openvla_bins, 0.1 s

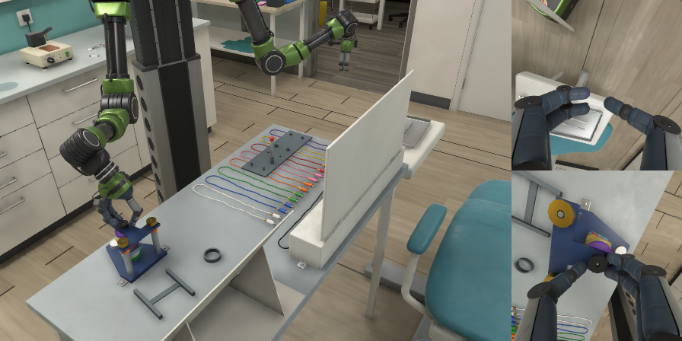R -358 137 1214, 2 83 55, -97 -11 21, 26, tips 0 -23 146, 12 23 146, -12 18 145. L 394 -444 1963, 3 84 55, 34 -52 78, 17, tips 0 18 130, 12 -17 131, -12 -16 130. Base. Camera 909, -3 -83 -55

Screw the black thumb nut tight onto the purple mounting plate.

128 128 128 127 103 112 39 128 128 128 128 128 128 128 128 128 128 128 128 128 128 128 35 128 128 128 128 128 128 128 128 128 128 128 128
